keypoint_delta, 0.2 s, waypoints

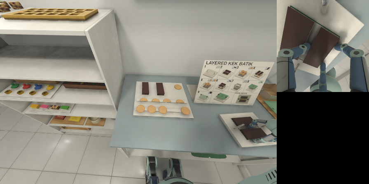R 661 544 145, 0 100 1, 7 1 -100, 74, tips 0 -47 147, 37 22 146, -38 22 147. Base. Camera 1400, 0 76 64, 100 0 0

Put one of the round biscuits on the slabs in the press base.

R498462501501500491499500509t500505499i494496499m506496499 B500500500
